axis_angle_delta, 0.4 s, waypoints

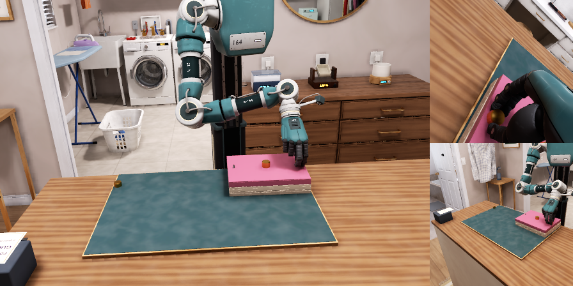R 426 68 960, 0 1 -100, 98 -22 0, 16, tips 16 30 124, 24 61 126, 6 60 125, -10 43 56, -22 42 51. Base. Camera 1406 -462 1495, -89 24 -39, 27 96 -4

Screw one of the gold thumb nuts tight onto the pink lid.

position: -0.1 0.0 0.2; rotation: -0.64 0.26 0.72 0.3; gripper: 2.0; thumb: 0.0 -0.3 0.0; index: 0.1 0.2 0.0; middle: 0.1 0.1 0.0; ring: 0.0 -0.1 0.0; little: 0.1 0.0 0.0
base: 0.0 0.0 0.0
